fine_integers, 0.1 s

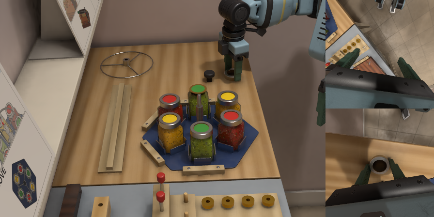R 115 -588 15, -1 -1 -100, 38 93 -1, 53. L 431 -32 252, 0 0 -100, 0 100 0, 110. Base. Camera 1119 285 805, -52 -64 -57, -74 66 -6
11466,-58783,1544,-6014,-30785,118,5319,43091,-3181,25207,-27,31396,-16,11000,0,0,0

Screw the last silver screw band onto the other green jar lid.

11470,-58778,1677,-6018,-30784,114,4448,43091,-3181,25208,-27,31396,-16,11000,-13,1,3
